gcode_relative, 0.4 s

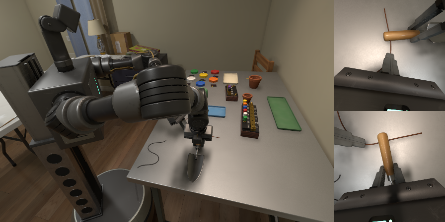R 525 -273 16, 15 26 -95, 86 -52 0, 24. L 517 -173 16, 36 -45 -82, -78 -62 0, 0. Base. Camera 267 -793 573, 20 82 -54, 95 -29 -8

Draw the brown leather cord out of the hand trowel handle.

T1 G91 G1 X0.0 Y0.0 Z0.0 A0.0 B0.0 C0.0 S0.1
T2 G91 G1 X-2.5 Y3.8 Z3.5
